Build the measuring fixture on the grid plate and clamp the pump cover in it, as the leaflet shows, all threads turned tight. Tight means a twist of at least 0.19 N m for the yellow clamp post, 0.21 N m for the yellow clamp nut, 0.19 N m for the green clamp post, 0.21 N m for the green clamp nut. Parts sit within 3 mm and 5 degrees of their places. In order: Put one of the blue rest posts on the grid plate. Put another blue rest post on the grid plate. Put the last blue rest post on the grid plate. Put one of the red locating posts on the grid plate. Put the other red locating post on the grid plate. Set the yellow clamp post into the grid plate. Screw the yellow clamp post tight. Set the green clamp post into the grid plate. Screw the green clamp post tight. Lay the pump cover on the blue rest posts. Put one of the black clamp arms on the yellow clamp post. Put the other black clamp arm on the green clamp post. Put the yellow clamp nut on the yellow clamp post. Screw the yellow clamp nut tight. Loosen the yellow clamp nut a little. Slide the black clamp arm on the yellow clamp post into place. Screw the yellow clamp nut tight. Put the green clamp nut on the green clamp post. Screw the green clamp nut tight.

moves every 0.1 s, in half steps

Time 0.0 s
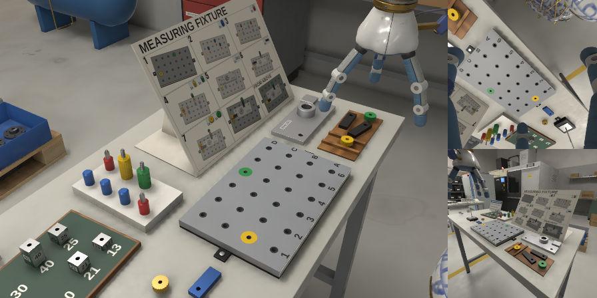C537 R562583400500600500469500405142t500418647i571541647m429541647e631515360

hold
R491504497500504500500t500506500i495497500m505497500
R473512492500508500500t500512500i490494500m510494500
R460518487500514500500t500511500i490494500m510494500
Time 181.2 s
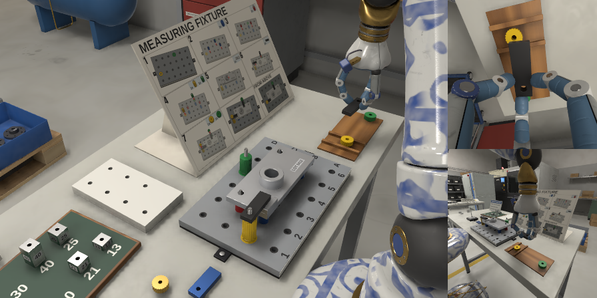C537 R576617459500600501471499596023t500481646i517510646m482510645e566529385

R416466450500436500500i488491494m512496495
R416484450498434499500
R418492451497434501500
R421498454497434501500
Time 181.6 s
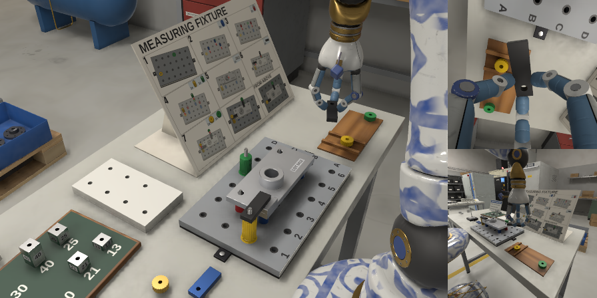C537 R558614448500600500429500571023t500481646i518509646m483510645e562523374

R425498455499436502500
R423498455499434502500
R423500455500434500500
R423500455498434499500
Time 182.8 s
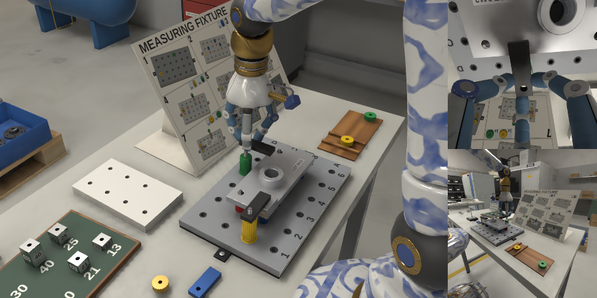C537 R513618422500600500407500463023t500481646i517510646m482510646e555519363

R497506497
hold
hold
hold
R500500500498502499500
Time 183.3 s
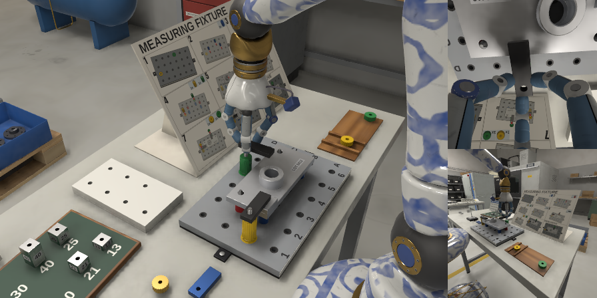C537 R513618421500600500407500462023t500481646i517510646m482510646e554519363

R500504500499504497500
R500508500499502497500
R500510500
R500510500
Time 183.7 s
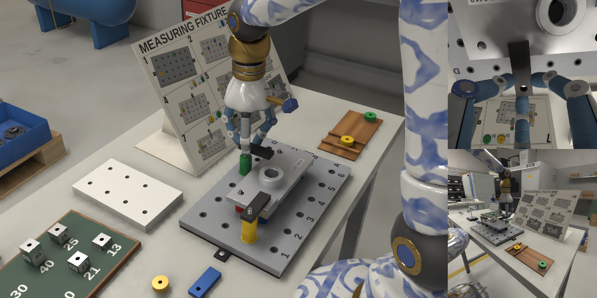C537 R513620421501600499407501463023t500481646i517510646m482510646e554520365

R500510500
R500510500
R500512500
R500512500
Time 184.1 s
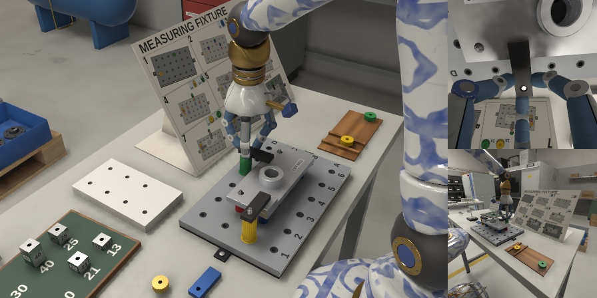C537 R513622421501600499407501463023t500481646i517510646m482510646e553520366

R500510500
R500510500
R500510500
R500506500
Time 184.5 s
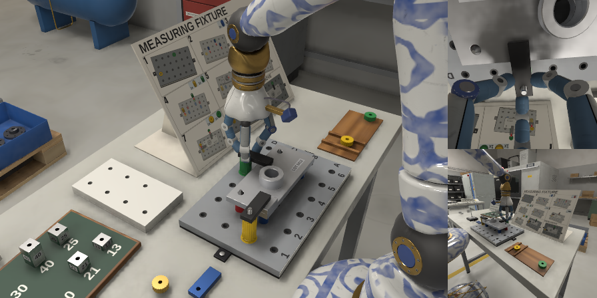C537 R513625422501600499407501463023t500481646i517510646m482510646e553521367

R500500500
hold
hold
Ri487491492m511497495
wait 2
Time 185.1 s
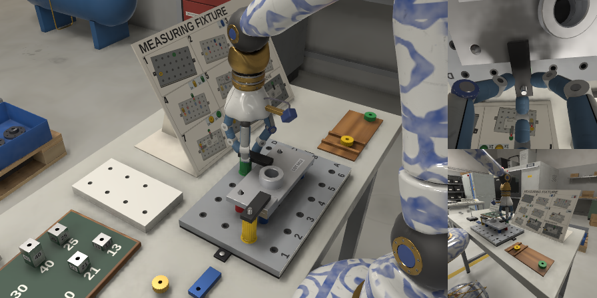C537 R513625422501600499407501463023t500481646i517510646m482510645e553521367

Rt501507497i489492494m509497497
Rt500503499i495497498m503498499
Rt500499500i500501500m499500500
Rt500499500i501501500
Rt500498500i501501500m499501500
Rt500498500i502501500m498501500
Rt500497500i502501500m497502500
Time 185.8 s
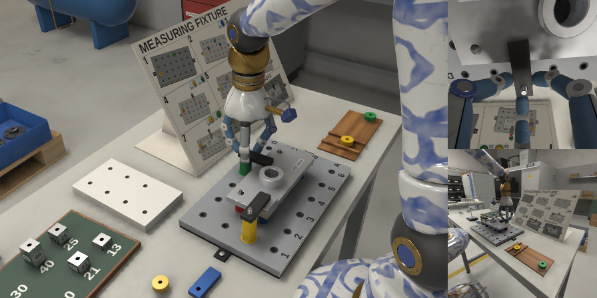C537 R513625422501600499407501463028t500479646i520511646m481511646e553521367

Rm498501500
R500498500t500497500i502501500
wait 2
Rm499501501
R500496500t500499500
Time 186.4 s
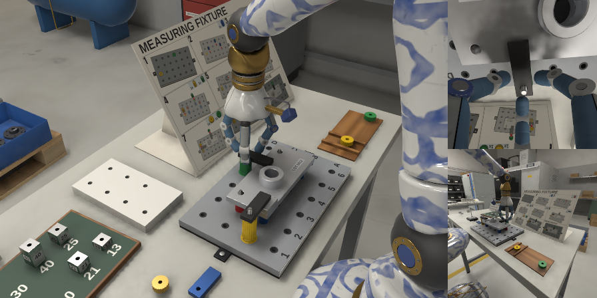C537 R513624422501600499407501463034t500475646i522512646m479512646e553521367

R502482501
R504466501
R527460512500498500500
R556466527500494500500i500501500
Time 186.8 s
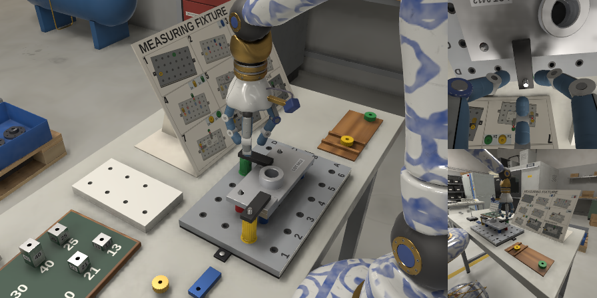C537 R514620422501600499407501463036t500474646i522512646m478513647e555519364

R585476542500490500500
R603486551500486500500
R612494554500484500500
R615498553502482501500
